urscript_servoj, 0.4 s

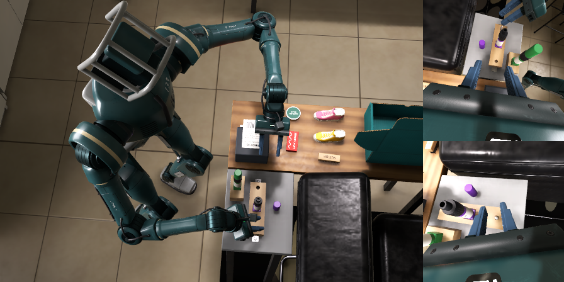R joints 31 20 -29 99 -138 73 -12, 550 -77 890, 47 48 -74, 73 -69 1, 26. L joints 65 56 -63 116 -94 62 -9, 467 127 1001, 29 -57 -77, -89 -45 0, 46. Torso joints 402. Base. Camera 727 -550 2691, -24 33 -91, 84 54 -3
servoj([0.5352, 0.3450, -0.5125, 1.7231, -2.4084, 1.2812, -0.2154]) # right
rq_move(194) # right
servoj([1.1301, 0.9827, -1.0949, 2.0237, -1.6450, 1.0758, -0.1573]) # left
rq_move(148) # left
set_torso([0.402])
set_base([0.000, 0.000, 0.0000])

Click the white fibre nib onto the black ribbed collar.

servoj([0.5240, 0.3467, -0.5152, 1.7189, -2.4119, 1.2671, -0.2207]) # right
servoj([1.1277, 0.9853, -1.0941, 2.0267, -1.6455, 1.0716, -0.1551]) # left
set_base([0.000, 0.000, 0.0001])
